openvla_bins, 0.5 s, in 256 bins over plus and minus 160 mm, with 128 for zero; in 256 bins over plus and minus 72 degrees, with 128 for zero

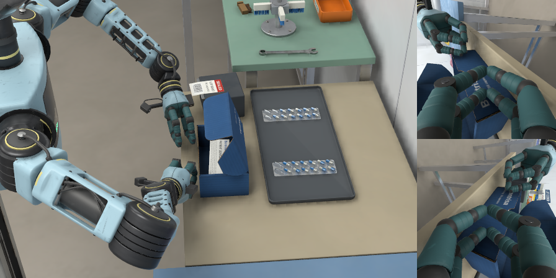R -54 88 1659, 24 -19 95, 9 -97 -22, 0, tips 18 -6 130, 19 8 130, -19 6 130, -19 -7 130. L -60 1 1767, 27 89 -37, -10 41 90, 0, tips 19 7 130, 19 -6 130, -19 -6 130, -19 7 130. Base. Camera 1961, -3 -78 -63

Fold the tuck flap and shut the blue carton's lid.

117 123 80 116 116 91 0 128 128 128 128 128 128 128 128 128 128 128 128 118 76 130 170 167 117 56 128 141 129 128 113 130 128 115 130 128 140 130 128 128 128
